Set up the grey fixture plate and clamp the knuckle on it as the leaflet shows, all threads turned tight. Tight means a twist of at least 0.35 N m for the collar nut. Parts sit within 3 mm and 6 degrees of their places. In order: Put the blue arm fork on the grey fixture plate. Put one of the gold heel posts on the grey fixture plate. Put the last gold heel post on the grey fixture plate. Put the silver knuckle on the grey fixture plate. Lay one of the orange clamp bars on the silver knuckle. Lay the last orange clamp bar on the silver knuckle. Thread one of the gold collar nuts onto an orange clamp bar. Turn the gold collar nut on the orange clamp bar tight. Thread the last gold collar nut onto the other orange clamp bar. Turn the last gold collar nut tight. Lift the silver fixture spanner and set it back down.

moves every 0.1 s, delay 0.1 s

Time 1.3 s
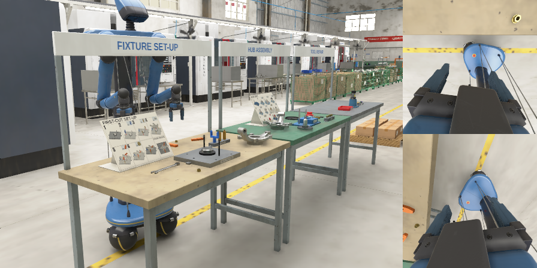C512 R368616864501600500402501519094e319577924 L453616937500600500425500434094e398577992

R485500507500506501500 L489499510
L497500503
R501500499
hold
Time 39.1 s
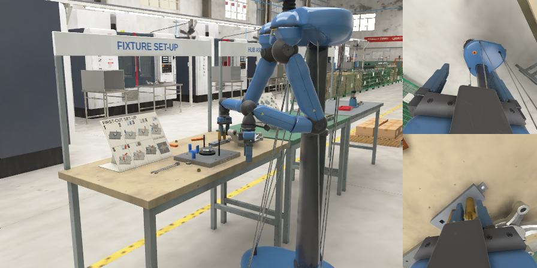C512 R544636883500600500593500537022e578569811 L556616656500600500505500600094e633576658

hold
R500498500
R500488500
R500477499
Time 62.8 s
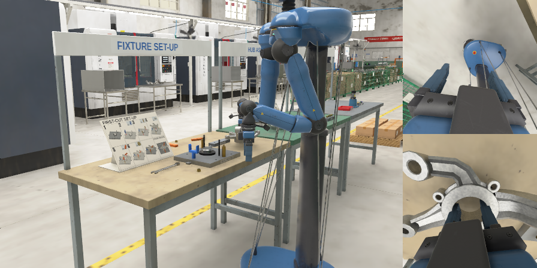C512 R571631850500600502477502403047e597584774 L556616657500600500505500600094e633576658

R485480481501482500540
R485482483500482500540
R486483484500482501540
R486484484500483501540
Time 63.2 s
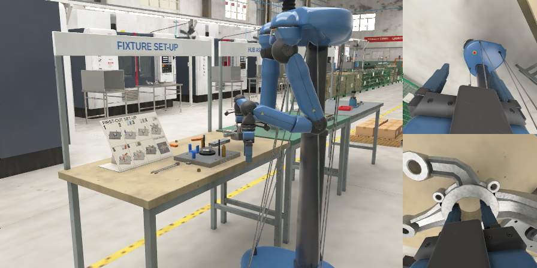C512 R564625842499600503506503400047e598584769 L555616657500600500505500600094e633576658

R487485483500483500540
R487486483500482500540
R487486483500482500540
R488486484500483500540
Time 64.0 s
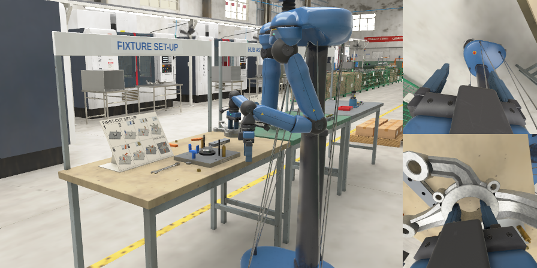C512 R552618829496600505559506420047e600584765 L555616657500600500505500600094e633576658

R489488485501483500540
R488488485501482500540
R488488485501482501540
R489488485502483501540
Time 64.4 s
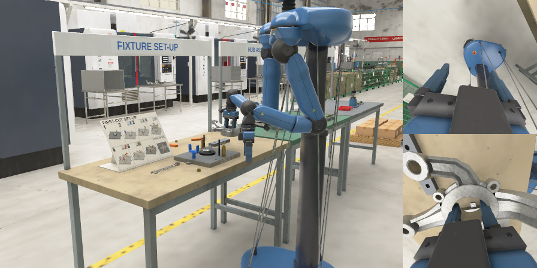C512 R547615823494600506580509440047e601584764 L555616657500600500505500600094e633576658

R489489485502483500540
R488489485501483500540
R488489485501483500540
R489488485502482501540
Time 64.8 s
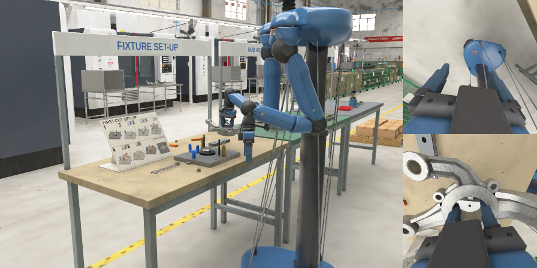C512 R542613817492599507592511461047e602584763 L555616657500600500505500600094e633576658

R489489484502482501540
R488489484502483500540
R488489485502483500540
R488489485502482500540
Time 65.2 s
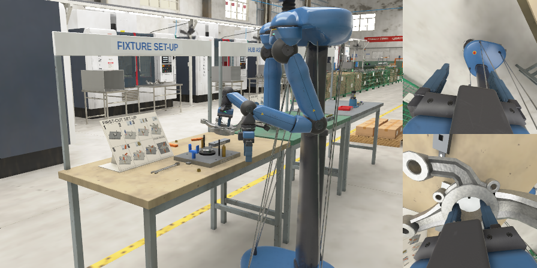C512 R535610810488599508599513493047e602584763 L555616657500600500505500600094e633576658

R488489484502482500540
R488489483502483500540
R487490483502483500540
R487490483503483501540
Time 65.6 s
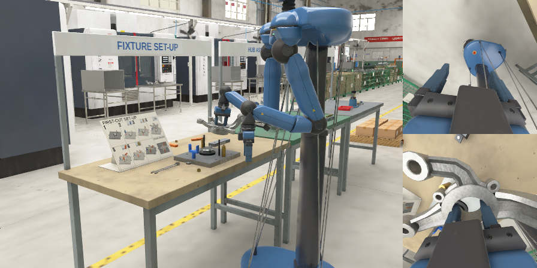C512 R529608803485599508597513521047e602584764 L555616657500600500505500600094e633576658

R487489482503483501540
R487489481502482500540
R485490481502482500540
R484491480502483500540
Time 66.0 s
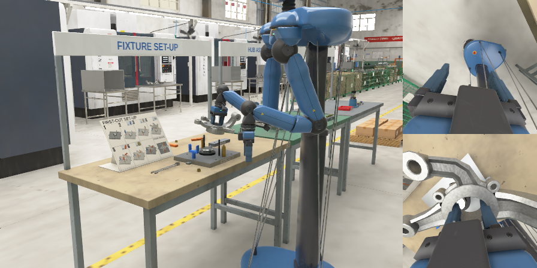C512 R522605795482598507587513548047e600584765 L555616657500600500505500600094e633576658

R484492479502483500540
R483493477502482500540
R484496478502484499540
R486499480501486498540
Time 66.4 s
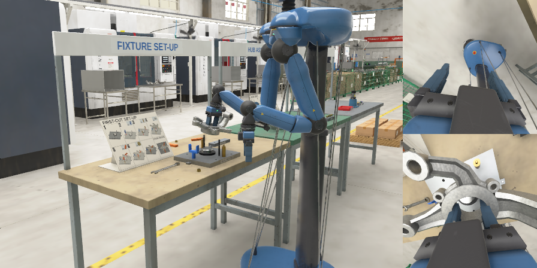C512 R514605786481598504570511570047e595584766 L555616657500600500505500600094e633576658

R491502485500489497540
R496504491500493495540
R500502496500497495540
R502497499500499498540
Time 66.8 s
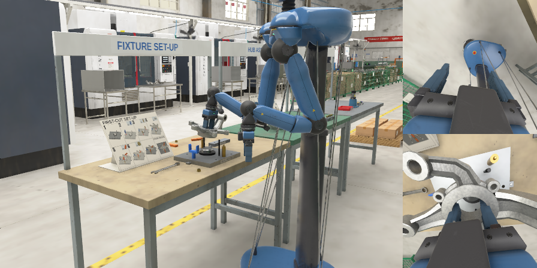C512 R511609781486599502562507578047e591584766 L555616657500600500505500600094e633576658

R502494500501500500540
R502494500501500500540
R502494499501500500540
R502495499501500499540
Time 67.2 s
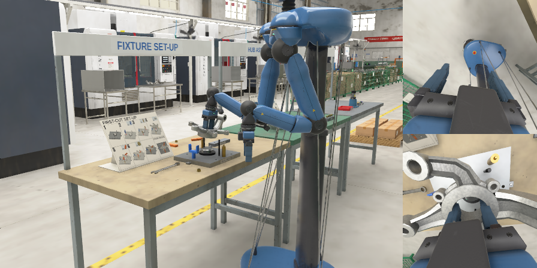C512 R511609781486599502561507579047e591584767 L555616657500600500505500600094e633576658

R501495499500500499540
R501494500500500500540
R502494500501500500540
R502494499501500500540
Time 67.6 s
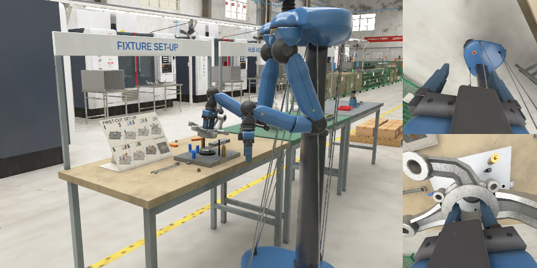C512 R511609781486599502561507579047e591584766 L555616657500600500505500600094e633576658

R501494499501500500540
R501494499501500499540
R502494499501500499540
R502494500500500500540
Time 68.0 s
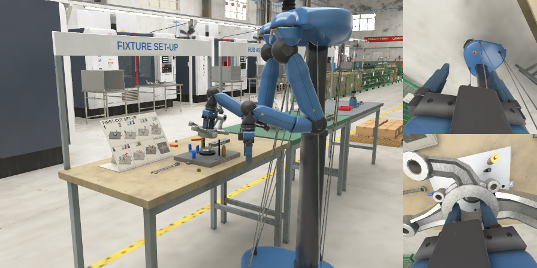C512 R511609781487599502561507579047e591584767 L555616657500600500505500600094e633576658

R501495500500500500540
R501495500501500500540
R502494499501500500540
R502494499501500499540
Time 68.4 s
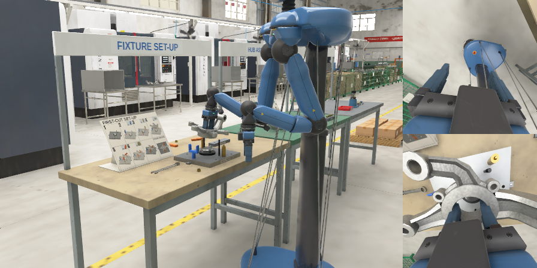C512 R511609781486599502561507579047e591584766 L555616657500600500505500600094e633576658

R501494499501500499540
R501494499501500500540
R502494499500500500540
R502494500500500500540
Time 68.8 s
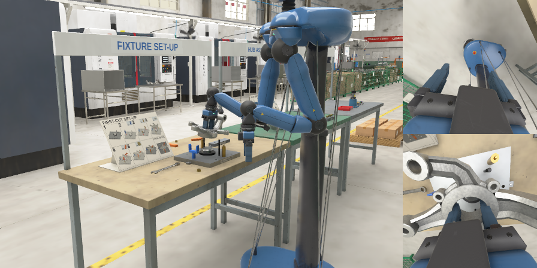C512 R511609781486599501561507579047e591584766 L555616657500600500505500600094e633576658

R501494500501500500540
R501495499501500499540
R502495499501501499540
R503496499501501500540
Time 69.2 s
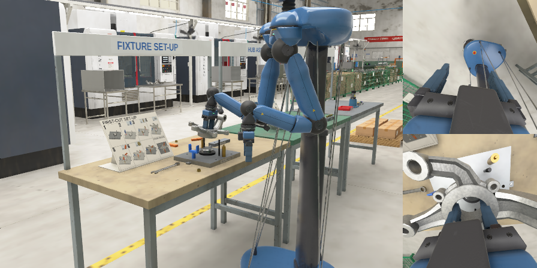C512 R511609781487599502562507579047e591584767 L555616657500600500505500600094e633576658

R503497499501500500540
R502497499501500500540
R501498500500500498540
R501500500500500496540
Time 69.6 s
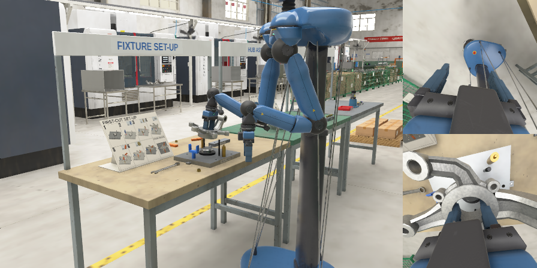C512 R512610781487599502562507578047e592584766 L555616657500600500505500600094e633576658

R500504500500500495540
R500509499500500495540
R500511499500500495540
R500510500500500494540
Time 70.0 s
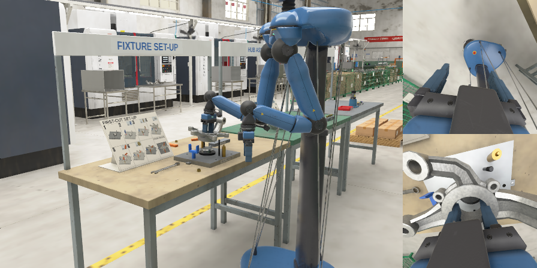C512 R511617781495600501562503578047e589584767 L555616657500600500505500600094e633576658

R500510500500500495540
R501510499500500497540
R502510499500500498540
R502510500500500499540
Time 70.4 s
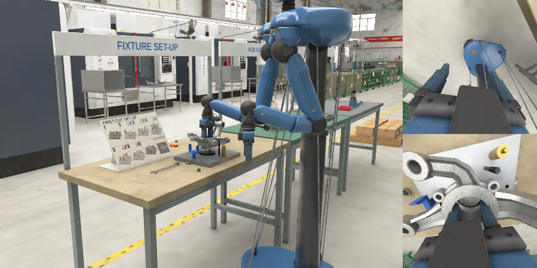C512 R511624781500600499562500578047e588584767 L555616657500600500505500600094e633576658

R501510500501500500540
R501510499501500500540
R501510499501500499540
R501510499501500499540
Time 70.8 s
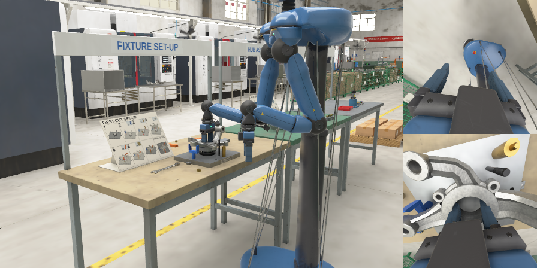C512 R511631781500600500562500578047e589584767 L555616657500600500505500600094e633576658

R501506499501500500540
R502501500500500500540
R502502500500500500540
R502502499500500500540
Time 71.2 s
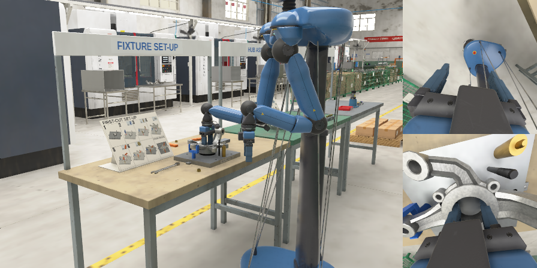C512 R511633781500600500562500578047e589584767 L556616656500600500505500600094e633576658

R502502499500500500540
R502502499500500500540
R502502500500500500540
R502502500500500500540
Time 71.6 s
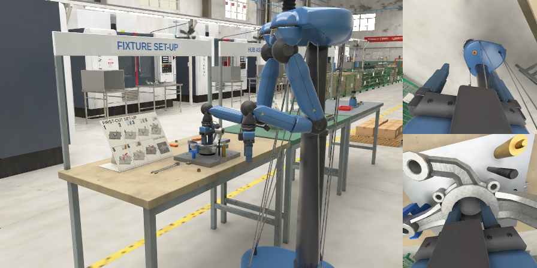C512 R511633781500600500562500578047e589584767 L556616656500600500505500600094e633576658

R502502500500500500540
R502502499500500500540
R502502499500500500540
R502502499500500500540
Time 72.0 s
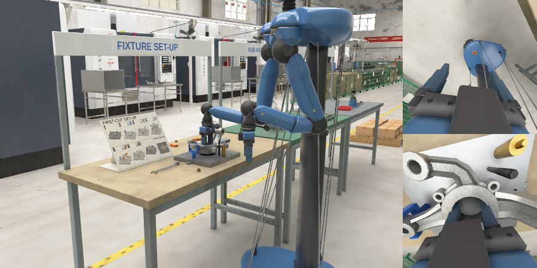C512 R511633781500600500562500578047e589584767 L556616657500600500505500600094e633576658

R502502500500500500540
R502502500500500500540
R502502500500500500540
R502502499500500500540
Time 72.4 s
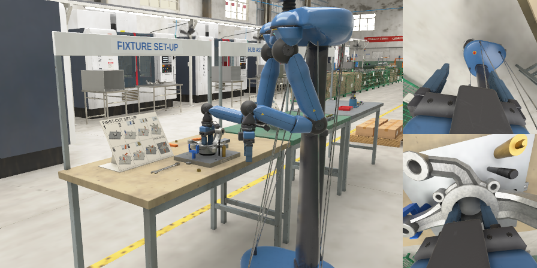C512 R511633781500600500562500578047e589584767 L556616656500600500505500600094e633576658

R502502499500500500490
R502502499500500500490
R502502500500500500490
hold
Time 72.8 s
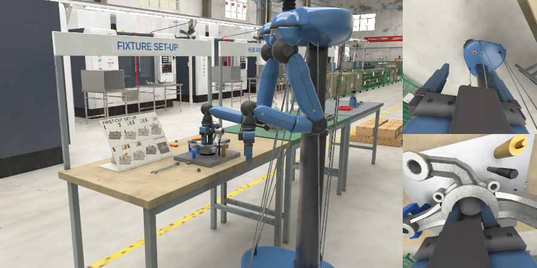C512 R511633781500600500562500578037e589584767 L556616656500600500505500600094e633576658

R501501500500500500495
hold
hold
hold
R500499499
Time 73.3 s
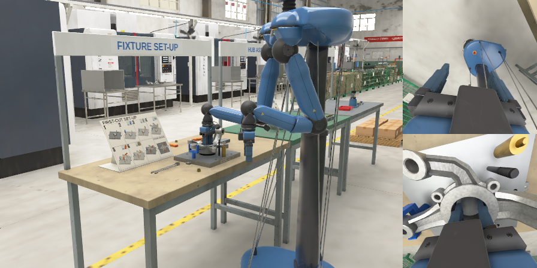C512 R511634781500600500562500578032e589584767 L556616656500600500505500600094e633576658

R500489499
R500475500
R500462504501501503500
R499453509502503507500
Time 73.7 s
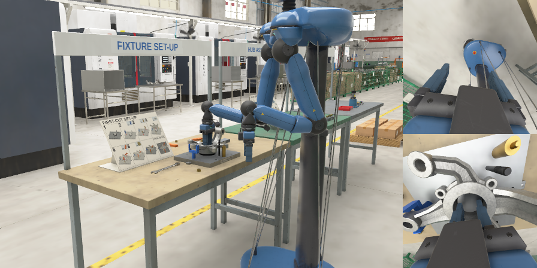C512 R511626781499600500563500578032e589584767 L556616656500600500505500600094e633576658

R499453520502505509500
R500458533503506510500
R501467543504507509500
R502475549504508507500
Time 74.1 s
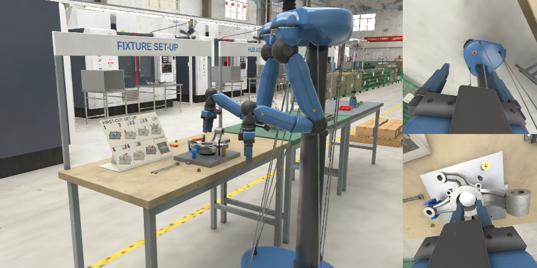C512 R511606792485599505568507573032e588584769 L556616656500600500505500600094e633576658

R502483552503508504500
R503488554503508501500
R504492555502509500500
R504495555501509499500
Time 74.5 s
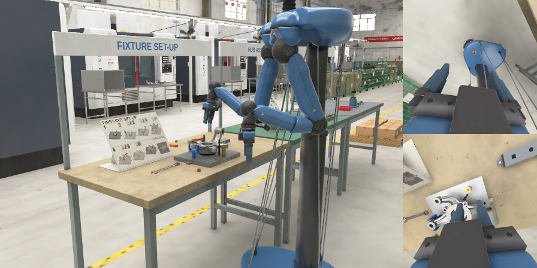C512 R512599815481597511576508564032e582582776 L556616656500600500505500600094e633576658

R505498555500509498500
R505501555499510497500
R505502555498509496500
R505503554497509495500
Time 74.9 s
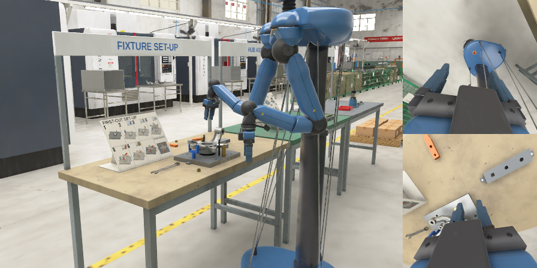C512 R514599840485598512585506553032e574578788 L556616656500600500505500600094e633576658

R506504553495509493500
R506505553492508492500
R506506553493508493500
R505506553496508495500
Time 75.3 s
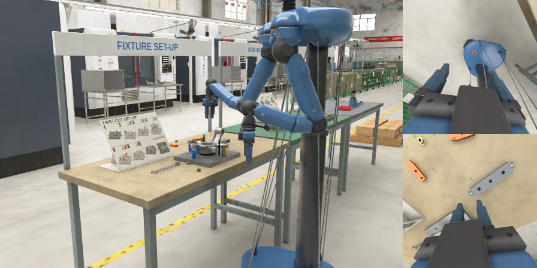C512 R516601863497600503591502541032e566567806 L556616656500600500505500600094e633576658

R505506552498506498500
R504506551499505500500
R503505543500505500500
R502503531501503500500
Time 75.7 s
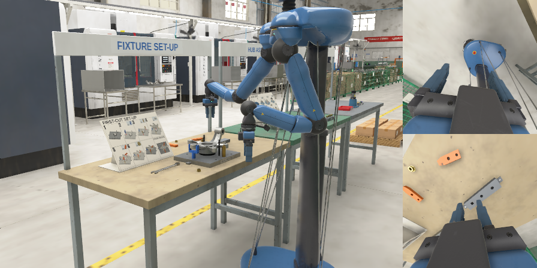C512 R518603886500600499595500532032e562553822 L556616657500600500505500600094e633576658

R502502518
hold
hold
hold
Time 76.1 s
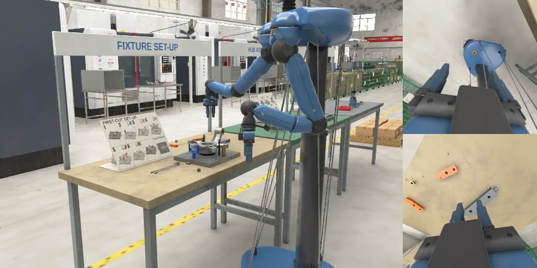C512 R519604893500600500595500531032e562550825 L556616657500600500505500600094e633576658

hold
B500499502
B498495510
B494488523
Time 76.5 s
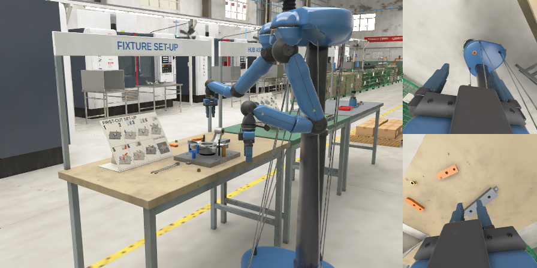C512 R519604892500600500595500531032e561550825 L556616656500600500505500600094e633576658

R500500501 B490481537
B488474548
B486469558
B485466565
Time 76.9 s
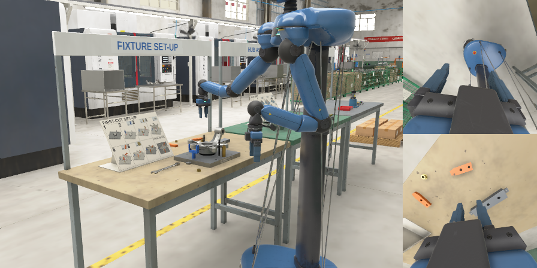C512 R501604887500600500590500543032e550550827 L568616658500600500492500600094e647576673

B484464569
B485463569
B485465566
B486469561
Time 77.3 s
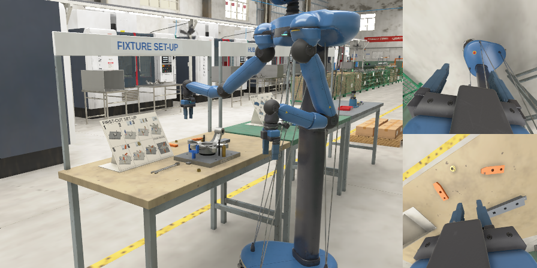C512 R473604875500600500579500561032e534550826 L587616666500600500471500596094e661576696

B488474553
B491479541
B493486528
B496493514
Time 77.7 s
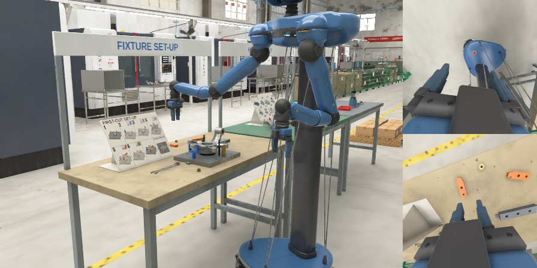C512 R457604864500600500570500571032e525550824 L598616672500600500458500591094e667576709

hold
hold
hold
R500500500
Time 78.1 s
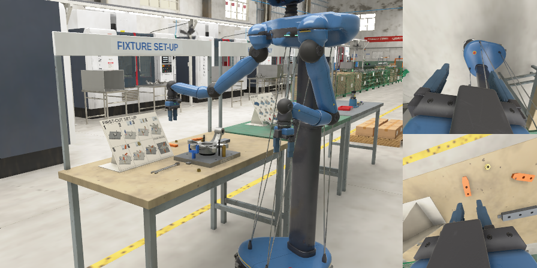C512 R454604861500600500568500573032e524550823 L600616673500600500456500590094e668576712

hold
hold
hold
hold
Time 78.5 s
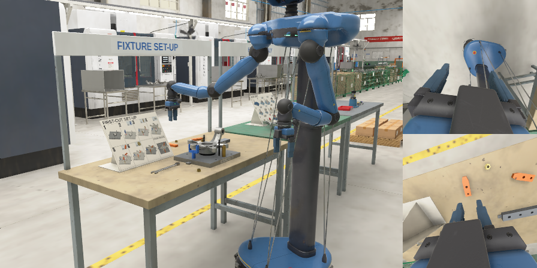C512 R454604862500600500568500573032e524550823 L600616673500600500456500590094e668576712

hold
R500500499 L500501499
R500505500e500505500 L500505500e500505500
R500512501e500513500 L500511501e500512500
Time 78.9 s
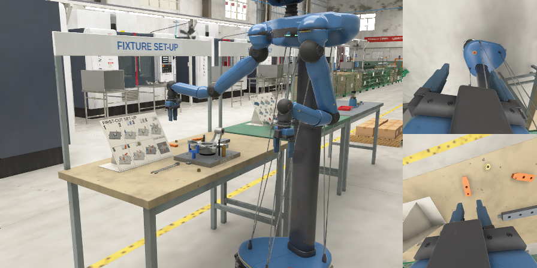C512 R454605862500600500568500573032e524551823 L600617673500600500456500590094e668576712

R500519501e500519500 L500518501e500518500
R500524500e500521500 L500523500e501520501
R500525500e500521500 L500525500e501520501
R500523499e500521500 L500524500e501520501
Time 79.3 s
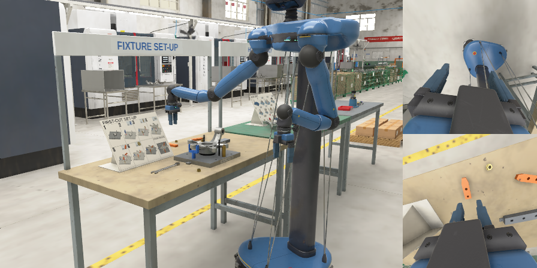C512 R454614862500600500568500573032e524559823 L600626673500600500456500590094e668585712

R500519500e500520500 L501521500e500520500
R501518500e500520500 L501518500e500520500
R501519500e500520500 L500519500e500520500
R500520500e500520500 L500520500e500520500
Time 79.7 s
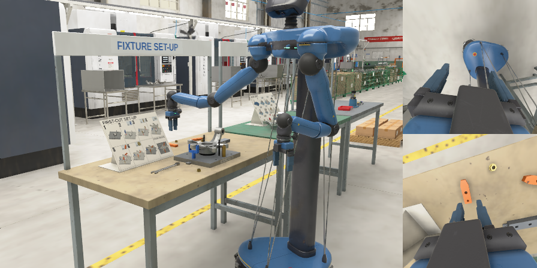C512 R454623862500600500568500573032e524569823 L600635673500600500456500590094e668594712

R500520500e500520500 L500519500e500520500
R500518500e500520500 L500518500e499520500
R500515500e500520500 L500516500e499521500
R500510500e500516500 L500511500e498518499
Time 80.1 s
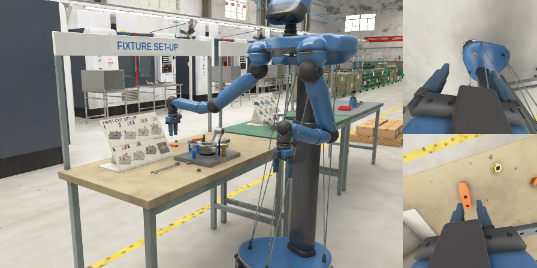C512 R454632862500600500568500573032e524578823 L600644673500600500456500590094e668603712

hold
hold
hold
hold
